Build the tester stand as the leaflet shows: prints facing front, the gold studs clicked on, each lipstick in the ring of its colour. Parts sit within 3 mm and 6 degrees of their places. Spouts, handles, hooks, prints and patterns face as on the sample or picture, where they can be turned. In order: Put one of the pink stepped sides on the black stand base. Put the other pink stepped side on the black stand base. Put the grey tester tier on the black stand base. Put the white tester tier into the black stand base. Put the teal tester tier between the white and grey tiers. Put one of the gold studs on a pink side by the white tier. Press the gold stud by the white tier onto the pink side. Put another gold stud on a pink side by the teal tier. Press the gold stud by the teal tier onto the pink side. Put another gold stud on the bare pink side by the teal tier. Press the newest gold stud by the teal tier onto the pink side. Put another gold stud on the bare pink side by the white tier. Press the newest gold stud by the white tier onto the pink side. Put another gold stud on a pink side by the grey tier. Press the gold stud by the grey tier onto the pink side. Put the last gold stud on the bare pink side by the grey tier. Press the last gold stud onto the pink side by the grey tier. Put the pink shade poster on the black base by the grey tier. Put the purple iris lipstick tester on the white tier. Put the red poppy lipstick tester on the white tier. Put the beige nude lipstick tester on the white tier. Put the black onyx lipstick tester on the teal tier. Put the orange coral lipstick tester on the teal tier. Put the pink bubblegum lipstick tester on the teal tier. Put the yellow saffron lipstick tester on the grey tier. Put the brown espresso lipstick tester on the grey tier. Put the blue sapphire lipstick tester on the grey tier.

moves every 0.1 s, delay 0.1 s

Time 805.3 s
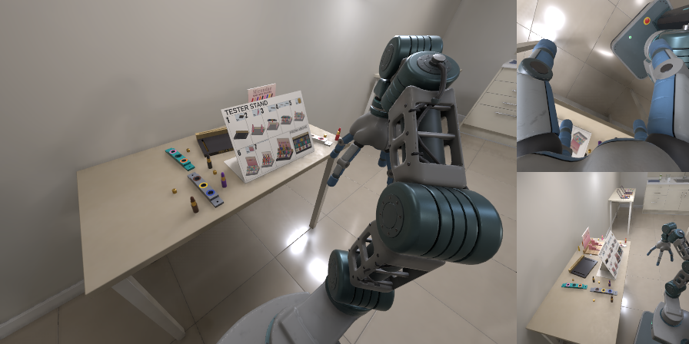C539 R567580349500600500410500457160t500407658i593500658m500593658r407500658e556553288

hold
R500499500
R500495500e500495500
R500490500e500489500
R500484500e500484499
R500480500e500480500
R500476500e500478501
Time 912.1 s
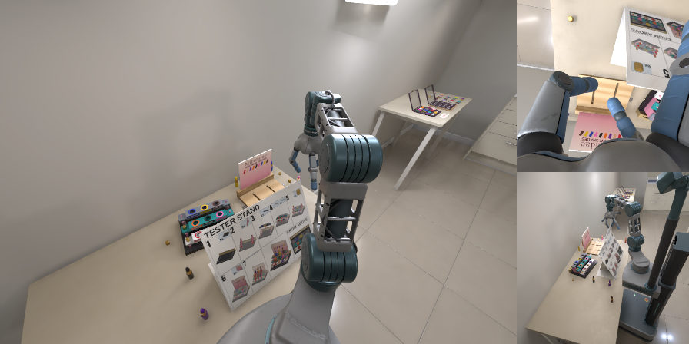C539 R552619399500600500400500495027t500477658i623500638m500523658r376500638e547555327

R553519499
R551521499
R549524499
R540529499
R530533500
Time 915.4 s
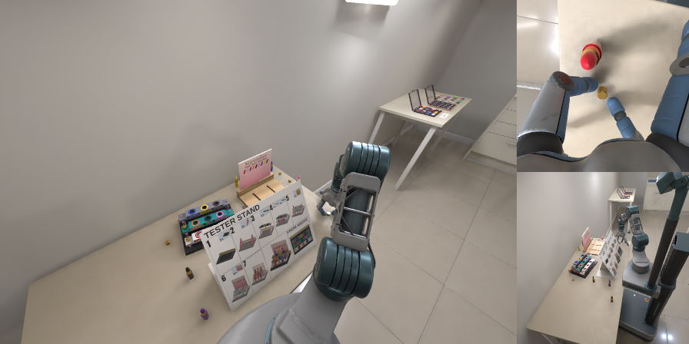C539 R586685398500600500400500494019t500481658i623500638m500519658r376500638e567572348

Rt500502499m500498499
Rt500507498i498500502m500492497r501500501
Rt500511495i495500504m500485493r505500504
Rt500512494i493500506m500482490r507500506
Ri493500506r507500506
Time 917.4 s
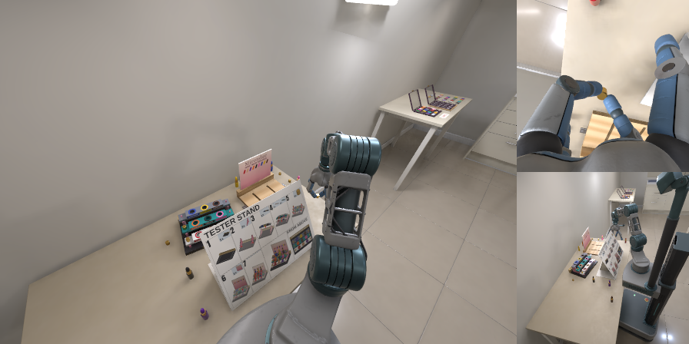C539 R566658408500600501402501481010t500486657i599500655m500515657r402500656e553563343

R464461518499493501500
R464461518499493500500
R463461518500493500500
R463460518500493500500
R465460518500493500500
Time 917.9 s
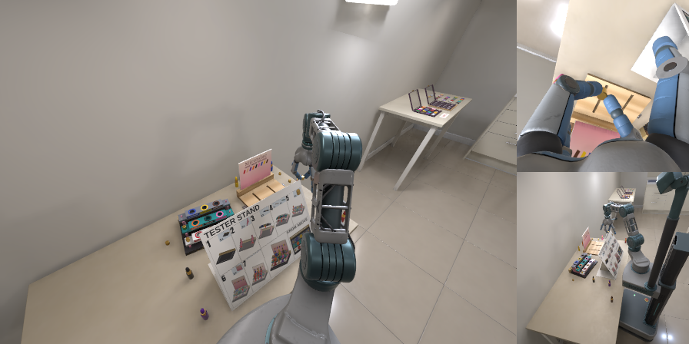C539 R549639417500600500405500470010t500486657i597500656m500515657r402500656e544563345

R465462519500493500500
R463463518500493500500
R458467512500493500500
R453473505500492500500
R450486494500492500500
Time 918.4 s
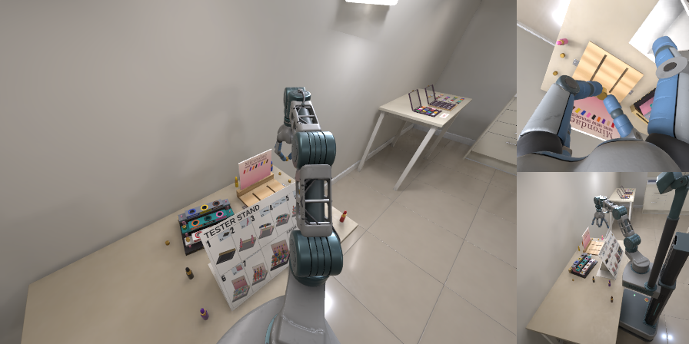C539 R527618425500600500410500457010t500486657i597500656m500515657r403500656e530567355

R449499483499492500500
R452509475500492500500
R454514472500492500500
R456517470500493500500
R455517470500493500500
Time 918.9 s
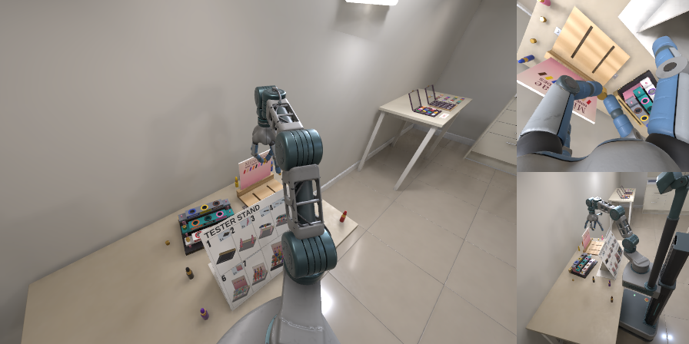C539 R502620415500600500417500444010t500486657i597500656m500515657r403500656e521561345

R454516469500493500500
R455516470500493500500
R455517470500493500500
R456518471499493501500
R461523474499493501500
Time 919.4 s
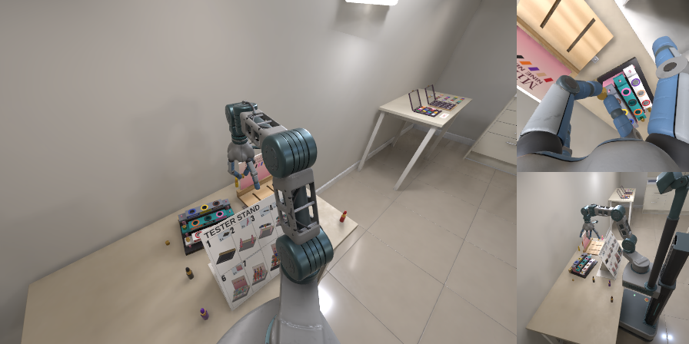C539 R478629399501600501424501434010t500486657i597500656m500515657r403500656e514558336

R469529479500493501500
R479534486500494500500
R488536492500495500500
R495538497500495501500
R499538499500496501500
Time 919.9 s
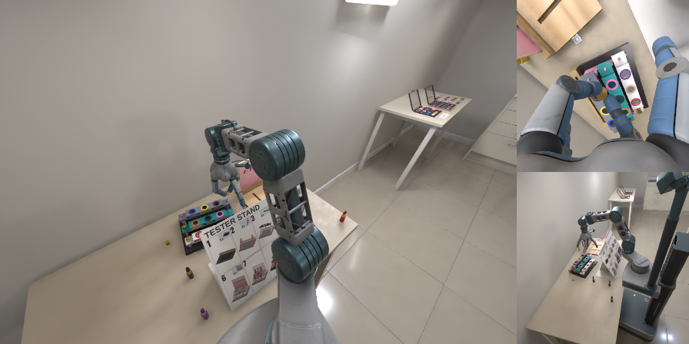C539 R466645391500600500432500427010t500486657i597500656m500515657r403500656e509559337

R500534500500497500500
R500529500500497500500
R500521500
R501513500
hold
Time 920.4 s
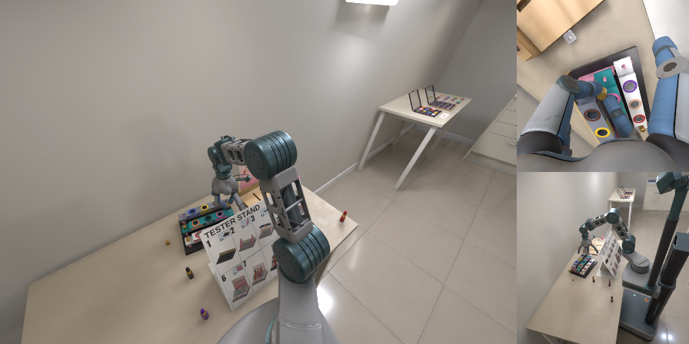C539 R466660391500600500436500423010t500486657i597500656m500515657r403500656e506562341

hold
R500500500
hold
hold
R501506498
R502511496
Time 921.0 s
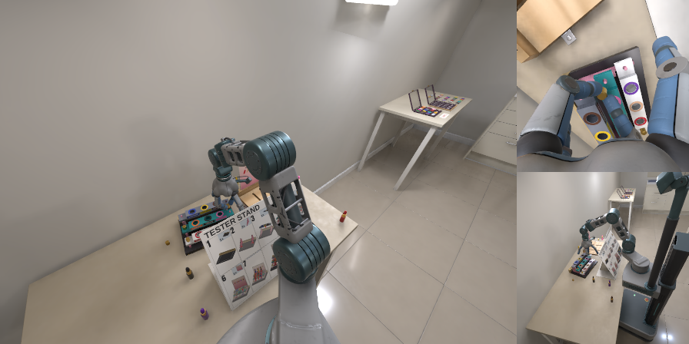C539 R466661391500600500436500423010t500486657i597500656m500515657r403500656e506562341

R502513496
R502511497
R501509498
R500506500
R500503500
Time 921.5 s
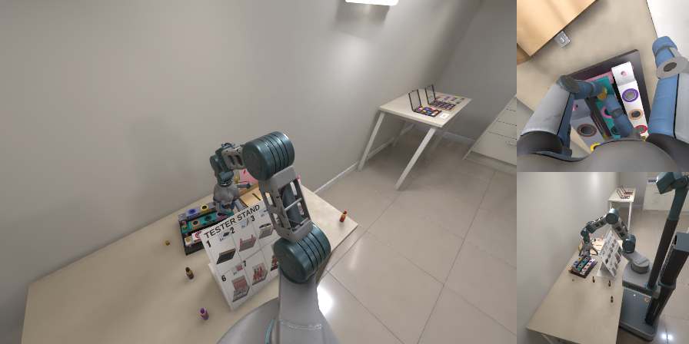C539 R466667389500600500436500423010t500486657i597500656m500515656r403500656e505563342

hold
hold
R499494501
R499488502
R498484504
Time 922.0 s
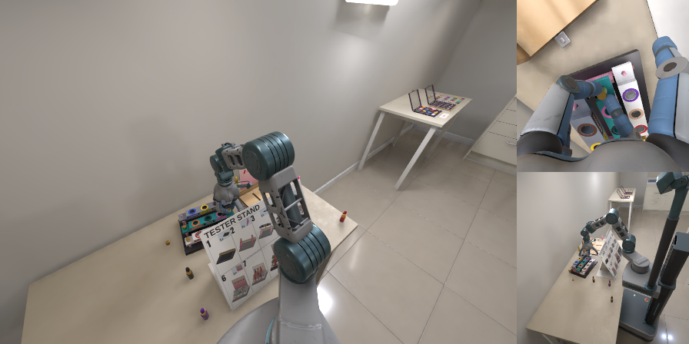C539 R466666389500600500436500423010t500486657i597500656m500515657r403500656e505563342

R498485504
R498491503
hold
hold
hold
R501506498
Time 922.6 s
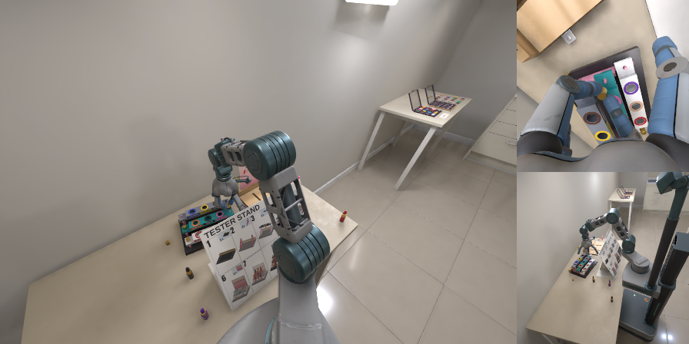C539 R465661391500600500436500423010t500486657i597500656m500515657r403500656e506562341

R502512497
R502513496
R502511497
R501508498
R501506500
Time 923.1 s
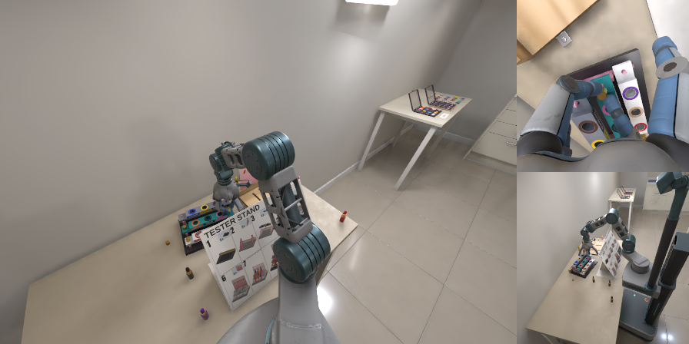C539 R466666389500600500436500423010t500486657i597500656m500515657r403500656e505563342

R500503500
hold
hold
hold
R500494501
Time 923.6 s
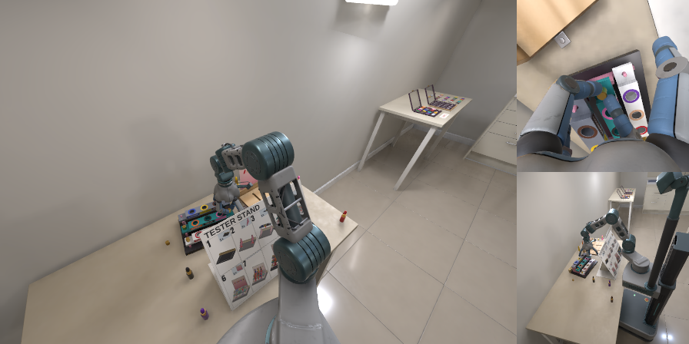C539 R466668389500600500436500423010t500486657i597500656m500515657r403500656e505563342

R499488502
R498484503
R498486504
R499492503
hold
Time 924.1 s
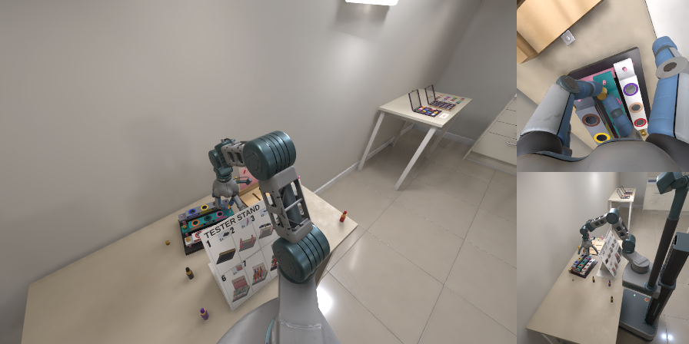C539 R466662391500600500436500423010t500486657i597500656m500515657r403500656e506562341

hold
hold
R500505499
R501510497
R501513497
R501512497
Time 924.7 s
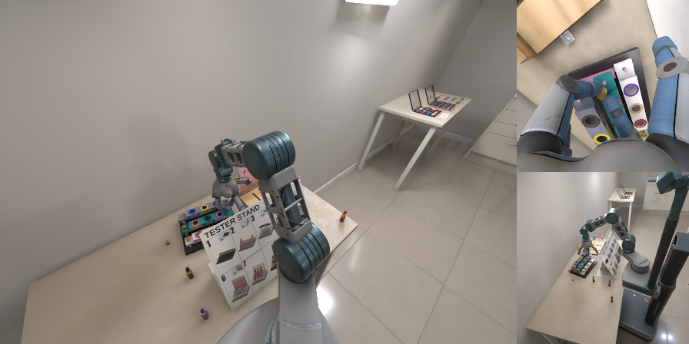C539 R466664390500600500436500423010t500486657i597500656m500515657r403500656e505563342

R501509498
R500506499
R500503500
hold
hold
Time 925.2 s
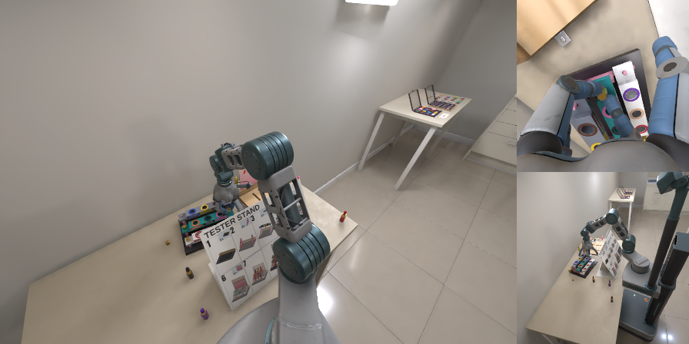C539 R466667390500600500436500423010t500486656i597500656m500515657r403500656e505563342

R500496501
R500489502
R499485503
R498485503
R498491502
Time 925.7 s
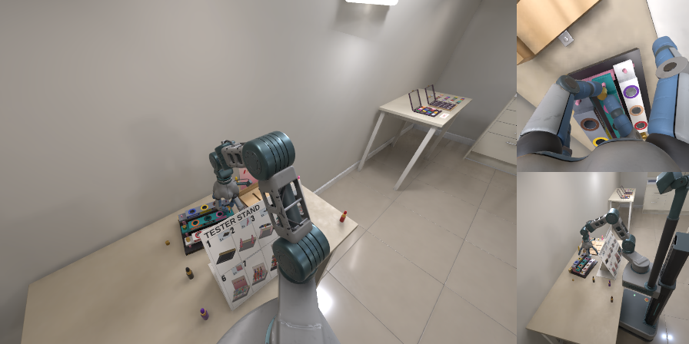C539 R466663390500600500436500423010t500486656i597500656m500515657r403500656e505562341

hold
hold
hold
R501506498
R502512496
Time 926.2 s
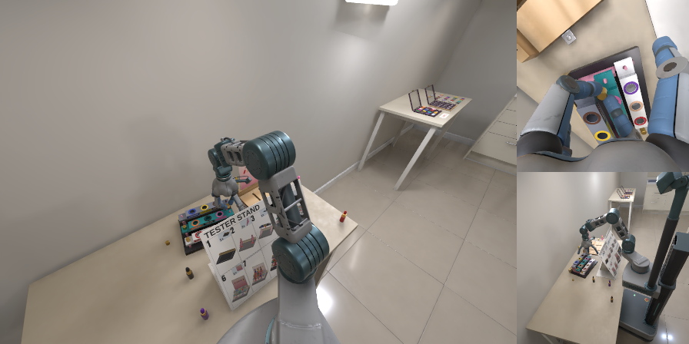C539 R465661391500600500436500423010t500486656i597500656m500515657r403500656e506562341

R502513495
R502511496
R501508498
R501507499
R500504500
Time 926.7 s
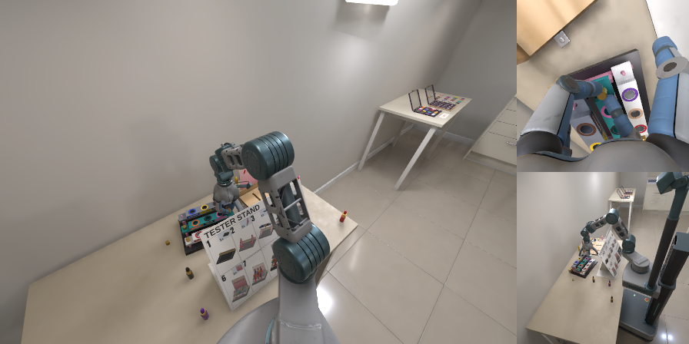C539 R466667389500600500436500423010t500486656i597500656m500515657r403500656e505563342

hold
Rt500509495m500483490
hold
hold
R501499501
